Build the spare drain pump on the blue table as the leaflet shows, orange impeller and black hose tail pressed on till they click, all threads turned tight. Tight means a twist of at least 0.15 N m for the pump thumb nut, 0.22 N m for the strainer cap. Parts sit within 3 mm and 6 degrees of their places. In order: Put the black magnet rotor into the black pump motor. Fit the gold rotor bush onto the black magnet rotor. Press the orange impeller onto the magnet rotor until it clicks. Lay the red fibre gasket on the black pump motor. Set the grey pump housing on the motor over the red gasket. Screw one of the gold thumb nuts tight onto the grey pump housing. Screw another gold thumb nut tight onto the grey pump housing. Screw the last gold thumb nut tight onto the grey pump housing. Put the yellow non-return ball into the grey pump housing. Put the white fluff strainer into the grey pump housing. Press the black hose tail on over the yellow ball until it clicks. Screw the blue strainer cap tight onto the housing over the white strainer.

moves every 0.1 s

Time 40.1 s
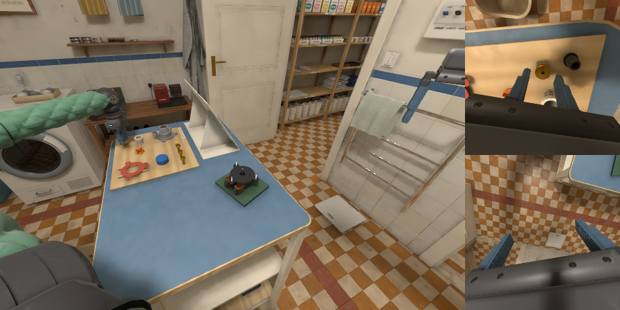C536 R602542330500600500423500563110e684522241 L365621444500600500488500599042e330559322 E526536

L500510499
L500508498
L501505497
L501501498501500500500
L500499498
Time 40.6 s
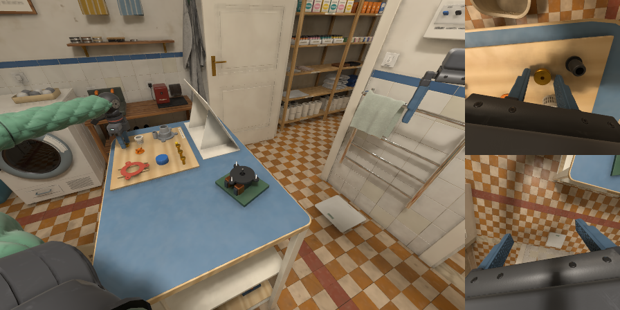C536 R602542330500600500423500563110e684522241 L365626444500600500487500599042e330559322 E526536

L500498498
hold
L500498498500500500483
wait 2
L501497498
hold
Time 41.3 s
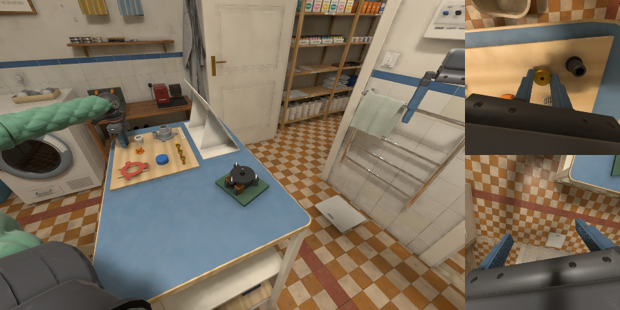C536 R602542330500600500423500563110e684522241 L365626444500600500487500599029e330559322 E526536

L500497498500500500495
hold
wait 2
L501490498
L502480497
L508467492
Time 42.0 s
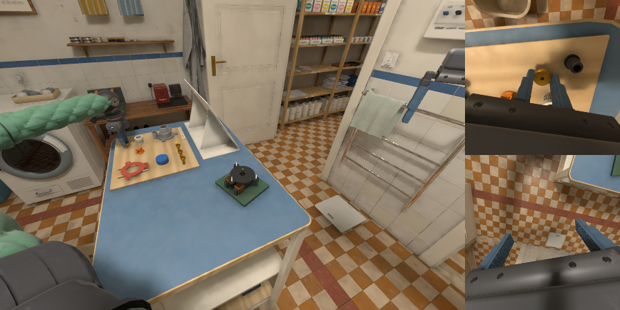C536 R602542330500600499423500563110e684522241 L365623444500600500487500599029e329560322 E526536

L518459486
L532463476
L545472468
L552483465e499497499
L555490464
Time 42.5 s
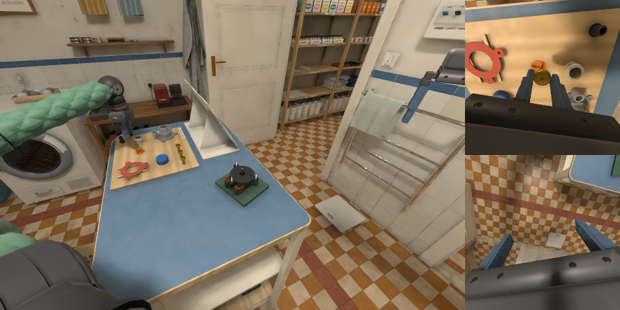C536 R602543330500600500423500563110e684522241 L383607432500600501487499599029e328566318 E526536

L557494463
L557495464
L558494466
L557493467
L558493468
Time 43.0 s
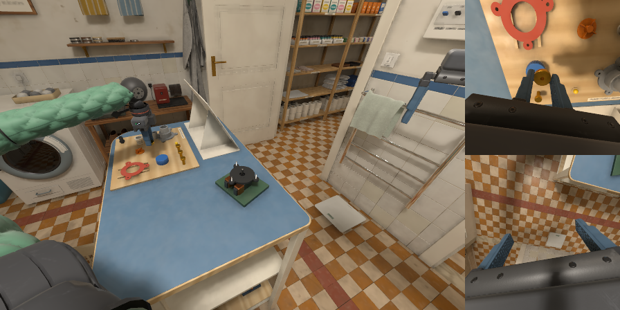C536 R602543331500600499423500563110e684522241 L415604414500600501487499599029e329560321 E526536

L558494469e514455523
L559494470e520450527
L561495470e526447531
L561494472e531445533
L561494473e538444535
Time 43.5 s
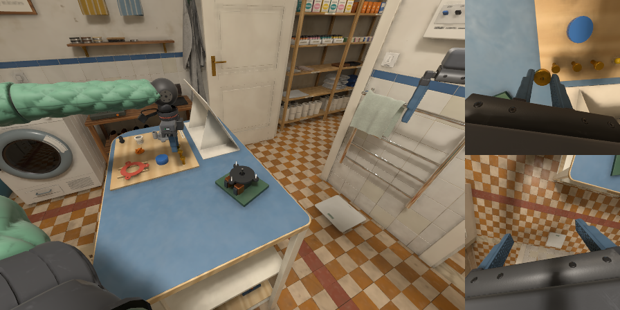C536 R602543331500600499423500563110e684522241 L447601399499600501487499599029e339536334 E526536

L562494473e544445536
L561494475e549450536
L563493476e555452537
L563494477e559458536
L564495478e564460534
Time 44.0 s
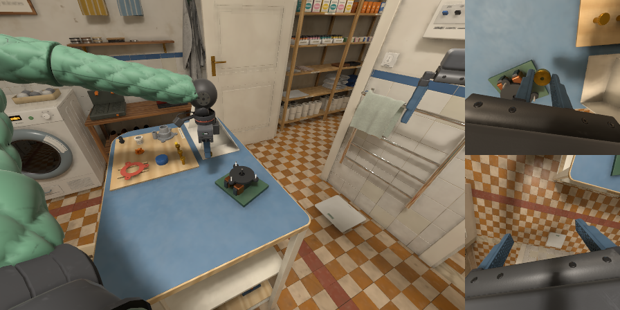C536 R602543331500600499423500563110e683522241 L477599388499600501487499599029e364509352 E526536

L562498480e566467532
L558504482e565475530
L549510485e558487527
L531515490
L513516495
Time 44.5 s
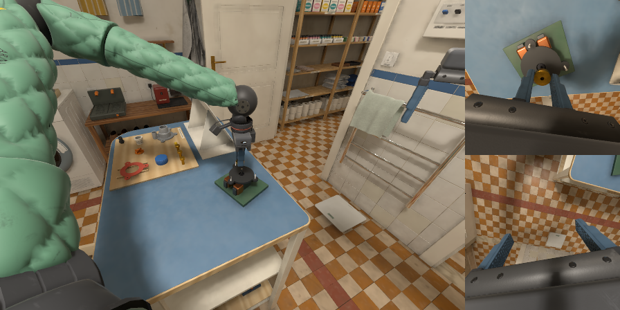C536 R601543330500600500423500563110e682522241 L506602379499600500488499599029e391497365 E526536

L503510498
hold
hold
hold
hold
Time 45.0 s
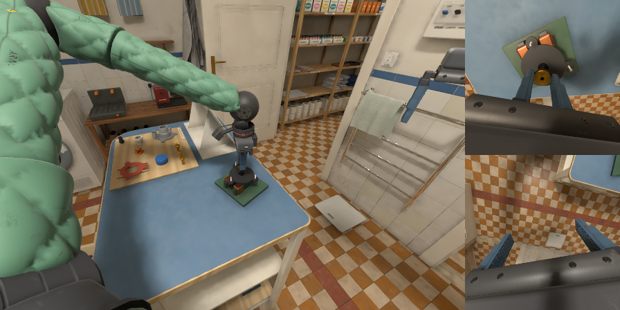C536 R601542330500600500423500563110e683522241 L508605379500600500487500599029e393498366 E526536

hold
hold
L499500500
hold
hold
